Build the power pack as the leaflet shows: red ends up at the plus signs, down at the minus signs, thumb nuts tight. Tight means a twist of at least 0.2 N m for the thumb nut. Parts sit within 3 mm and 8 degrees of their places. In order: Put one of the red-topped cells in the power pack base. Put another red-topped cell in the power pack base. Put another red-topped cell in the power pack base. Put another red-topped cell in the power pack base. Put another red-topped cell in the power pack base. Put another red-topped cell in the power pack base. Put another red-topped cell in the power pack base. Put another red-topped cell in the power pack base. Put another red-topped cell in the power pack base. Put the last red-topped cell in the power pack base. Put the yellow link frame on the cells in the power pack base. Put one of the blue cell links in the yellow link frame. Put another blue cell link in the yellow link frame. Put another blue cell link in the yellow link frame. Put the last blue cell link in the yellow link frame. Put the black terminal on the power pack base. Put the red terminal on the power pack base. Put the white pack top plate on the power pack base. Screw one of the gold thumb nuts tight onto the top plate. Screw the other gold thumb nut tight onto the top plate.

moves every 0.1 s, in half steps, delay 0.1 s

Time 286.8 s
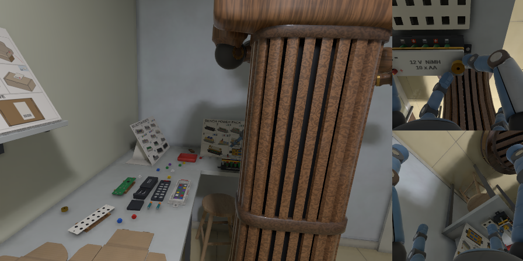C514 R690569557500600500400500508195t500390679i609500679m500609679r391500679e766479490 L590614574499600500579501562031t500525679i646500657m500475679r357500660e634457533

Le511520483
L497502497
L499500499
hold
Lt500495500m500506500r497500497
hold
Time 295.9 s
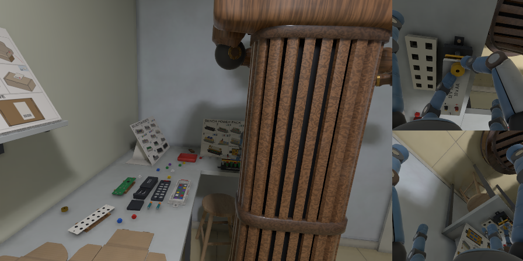C514 R690569556500600500400500508195t500390679i609500679m500609679r391500679e767479490 L591615574500600500572500430023t500521678i616500677m496478679r373500673e644483509

L496474496t500505501i522500486m504492500r487500490
L487476493t500503501i520500486m502496501r491500493
L471486487500498500500i514500490
L445494477t500501500i509500493r488500490
L419498467500498500500r489500491
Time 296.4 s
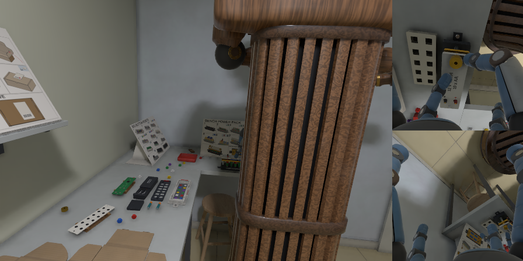C514 R690569556500600500400500508195t500390679i609500679m500609679r391500679e766479490 L589610572500600500572500431037t500528679i641500662m500471679r366500667e644481508

L405500462500496500500r490500492e490530526
L399500459500496500500i501500499e486536533
L398500458500496500500e483542536
L396500456500496500500e480548539
L396500456500496500500
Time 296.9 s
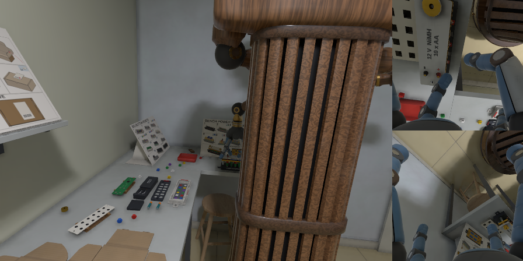C514 R690569557500600500400500508195t500390679i609500679m500609679r391500679e766479490 L564610562500600500574500433038t500528679i645500658m500471679r355500658e641490515

L398500455499496501500
L398500455499496501500
L399500456500496500500e457560556
L399500453e447550573
L400500452500496500500e439552572
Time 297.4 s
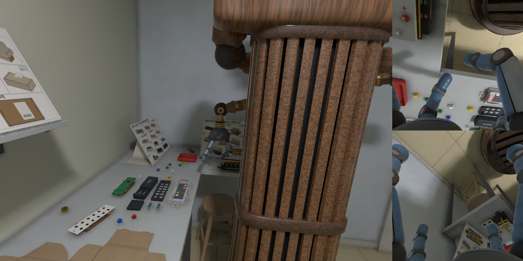C514 R690569556500600500400500508195t500390679i609500679m500609679r391500679e767479490 L537610550500600500576500435038t500528679i646500658m500471679r354500658e632507528

L402500450
L401500448500496500500
L401500445500496500500
L404500445
L404500445500496500500
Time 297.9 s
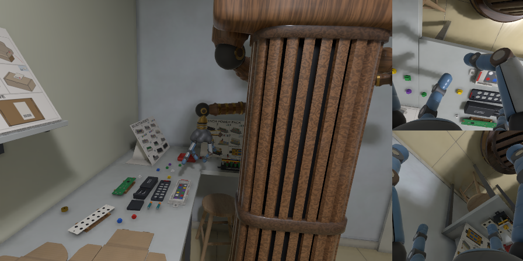C514 R690569557500600500400500508195t500390679i609500679m500609679r391500679e767479490 L510610537500600501578500438038t500528679i646500658m500471679r354500658e612526544

L404500442
L405500440500496500500
L407500439
L407500439500496500500
L407500439
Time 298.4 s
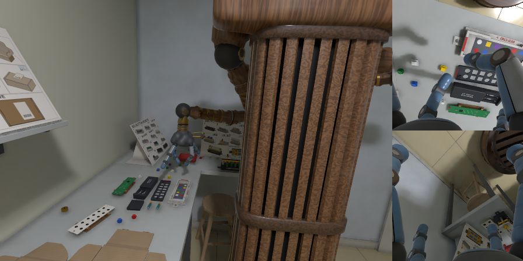C514 R690569557500600500400500508195t500390679i609500679m500609679r391500679e767479489 L485610521501600500580500440038t500528679i646500658m500471679r354500658e583548550

L407500439
L408502440501496501500
L407502439
L405500440500496503500
L410500442
